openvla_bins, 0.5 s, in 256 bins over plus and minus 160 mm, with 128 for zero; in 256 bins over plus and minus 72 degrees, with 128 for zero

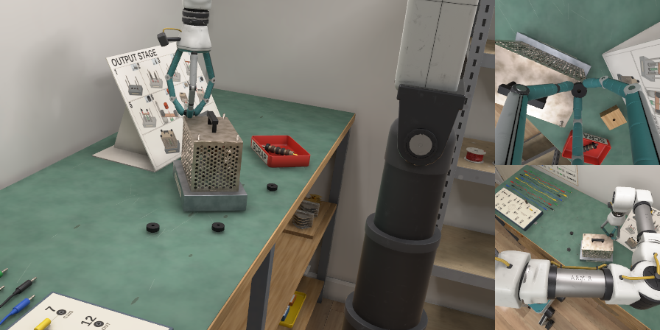R -135 -125 1367, -9 93 35, -13 -36 92, 19, tips 0 -14 198, 17 7 199, -14 9 199. Base. Camera 560, 9 -93 -36

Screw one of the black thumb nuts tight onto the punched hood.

128 128 128 119 224 165 5 128 132 126 120 126 125 132 124 125 128 128 128
